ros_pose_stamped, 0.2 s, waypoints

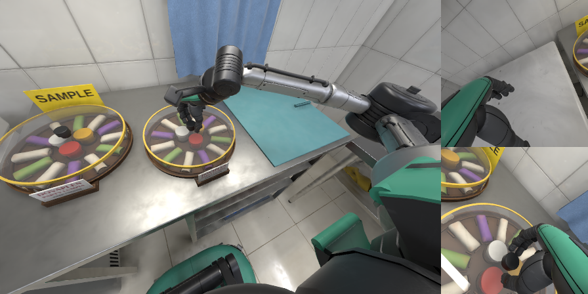R 508 -132 75, 0 0 -100, 96 27 0, 38, tips 15 20 124, 24 73 126, 6 73 125, -10 42 58, -22 40 53. L 337 480 299, 0 0 -100, -94 -33 0, 96, tips 15 12 123, 21 -106 124, 4 -106 125, -13 -107 122, -28 -104 102. Base. Head -26 38. Camera 180 -38 388, 53 -34 -77, -43 -90 11
right_pose: {position: {x: 0.5079, y: -0.1324, z: 0.0753}, orientation: {x: -0.604, y: -0.797, z: -0.002, w: 0.000}}
right_gripper: {position: 0.0381}
right_thumb: {thumb_x: 0.0154, thumb_y: 0.0202, thumb_z: 0.1245}
right_index: {index_x: 0.0235, index_y: 0.0734, index_z: 0.1258}
right_middle: {middle_x: 0.0061, middle_y: 0.0730, middle_z: 0.1252}
right_ring: {ring_x: -0.0099, ring_y: 0.0417, ring_z: 0.0585}
right_little: {little_x: -0.0219, little_y: 0.0403, little_z: 0.0528}
left_pose: {position: {x: 0.3372, y: 0.4797, z: 0.2988}, orientation: {x: -0.817, y: 0.577, z: -0.001, w: 0.001}}
left_gripper: {position: 0.0960}
left_thumb: {thumb_x: 0.0151, thumb_y: 0.0120, thumb_z: 0.1231}
left_index: {index_x: 0.0211, index_y: -0.1057, index_z: 0.1242}
left_middle: {middle_x: 0.0040, middle_y: -0.1062, middle_z: 0.1253}
left_ring: {ring_x: -0.0125, ring_y: -0.1069, ring_z: 0.1215}
left_little: {little_x: -0.0281, little_y: -0.1044, little_z: 0.1022}
base: {forward: 0.0000, left: 0.0000, turn_left: 0.000}
head: {pan: -0.454, tilt: 0.672}

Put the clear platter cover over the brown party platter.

right_pose: {position: {x: 0.5081, y: -0.1323, z: 0.0780}, orientation: {x: -0.604, y: -0.797, z: -0.002, w: 0.000}}
right_gripper: {position: 0.0383}
right_thumb: {thumb_x: 0.0154, thumb_y: 0.0200, thumb_z: 0.1245}
right_index: {index_x: 0.0237, index_y: 0.0729, index_z: 0.1258}
right_middle: {middle_x: 0.0060, middle_y: 0.0729, middle_z: 0.1251}
right_ring: {ring_x: -0.0099, ring_y: 0.0407, ring_z: 0.0645}
right_little: {little_x: -0.0209, little_y: 0.0383, little_z: 0.0568}
left_pose: {position: {x: 0.3373, y: 0.4798, z: 0.2989}, orientation: {x: -0.817, y: 0.577, z: -0.001, w: 0.001}}
base: {forward: 0.0000, left: 0.0001, turn_left: 0.000}
